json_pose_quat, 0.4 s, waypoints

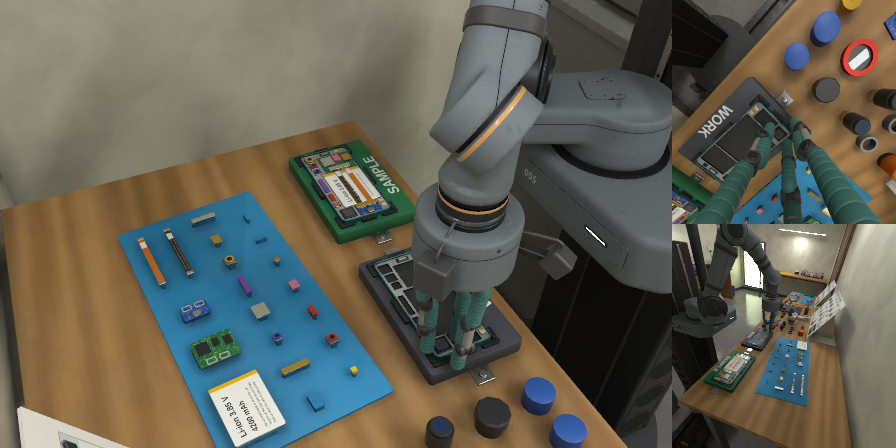R 389 146 41, -1 0 -100, 0 100 0, 28. Base. Camera 698 519 648, -31 -67 -67, -91 42 0
{"arm": {"position": [0.389, 0.146, 0.041], "rotation": [0.004, 0.000, -1.000, -0.002], "gripper": 0.028}, "base": [0.000, 0.000, 0.000]}

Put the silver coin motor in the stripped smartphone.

{"arm": {"position": [0.390, 0.144, 0.049]}}
